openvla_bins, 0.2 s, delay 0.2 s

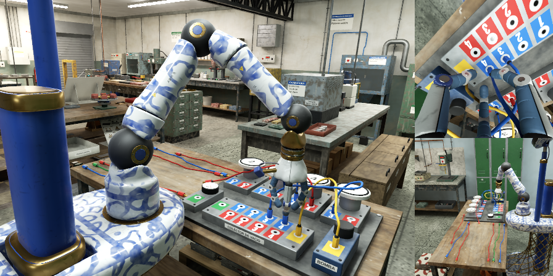R 219 189 821, -1 94 33, 30 -32 90, 31, tips 0 -23 146, 20 11 146, -20 12 147. Base. Camera 1363, 3 -96 -26

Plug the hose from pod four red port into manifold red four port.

100 119 116 126 133 132 72 128 128 128 128 128 128 128 128 128 128 128 128
